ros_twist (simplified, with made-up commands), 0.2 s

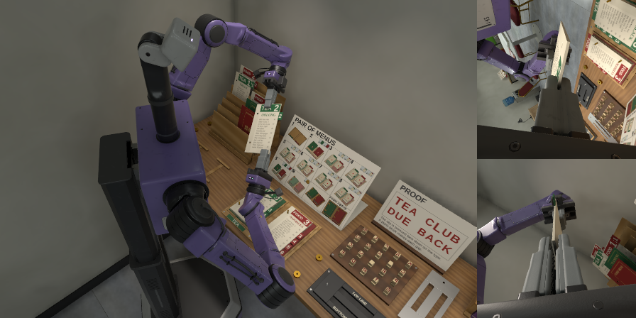R 379 75 301, 45 73 52, 63 16 -76, 8. L 438 242 386, -45 -73 -52, 63 16 -76, 2. Base. Camera 67 -757 1177, 17 68 -72, 97 -24 0

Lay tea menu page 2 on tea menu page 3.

right_twist: {linear: {x: 0.000, y: 0.000, z: 0.000}, angular: {x: 0.00, y: 0.00, z: 0.00}}
right_gripper: {position: 0.000}
left_twist: {linear: {x: 0.000, y: 0.000, z: 0.000}, angular: {x: 0.00, y: 0.00, z: 0.00}}
left_gripper: {position: 0.000}
cmd_vel: {linear: {x: 0.000, y: 0.000}, angular: {z: 0.00}}
